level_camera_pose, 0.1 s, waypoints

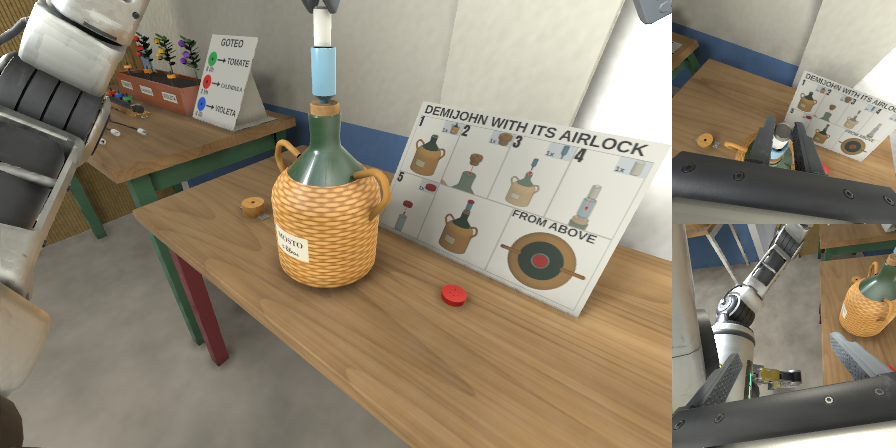R 83 -11 70, -71 61 34, 42 0 91, 110. L -20 -13 504, 41 62 67, 85 0 -52, 23. Base. Camera 432, 0 56 83, 100 0 0
R521497268429561534542500591110 L495497376541562567585500448023 B500500500

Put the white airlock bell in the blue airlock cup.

L495500376541562567585500448000
